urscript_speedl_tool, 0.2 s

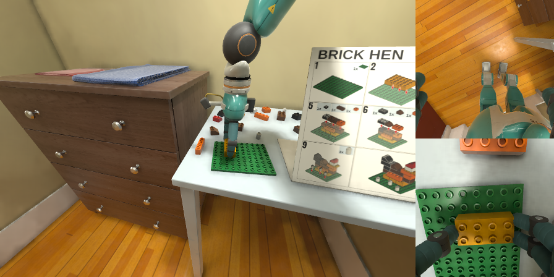R 64 225 328, -1 100 1, 11 -1 99, 57, tips 0 -37 145, 12 37 146, -12 37 146. L -264 -133 -16, 0 100 0, 70 0 72, 126, tips 0 75 145, 12 -74 147, -12 -74 147. Base. Head -46 32. Camera 257, 0 53 85, 100 0 0

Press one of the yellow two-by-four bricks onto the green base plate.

speedl(in_tool([0.001, -0.002, 0.001, 0.00, 0.00, 0.00]), a=5) # right
rq_move(170) # right
set_thumb([0.000, 0.000, 0.000]) # right
set_index([0.000, 0.000, 0.000]) # right
set_middle([0.000, 0.000, 0.000]) # right
speedl(in_tool([0.000, 0.000, 0.000, 0.00, 0.00, 0.00]), a=5) # left
rq_move(0) # left
set_thumb([0.000, 0.000, 0.000]) # left
set_index([0.000, 0.000, 0.000]) # left
set_middle([0.000, 0.000, 0.000]) # left
set_base([0.000, 0.000, 0.00])
set_head([0.00, 0.00])
